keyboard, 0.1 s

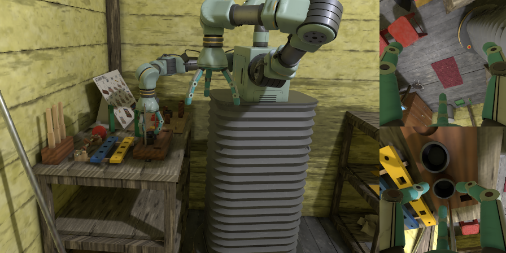R -168 400 1256, -1 100 1, 65 1 -76, 54, tips 0 -36 146, 30 17 147, -30 17 147. L 68 185 930, 0 100 0, -9 0 100, 142, tips 0 82 147, 71 -41 147, -71 -41 147. Base. Camera 1253, 1 29 96, 100 -3 0

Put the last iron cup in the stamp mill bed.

R> a8 r27 z6
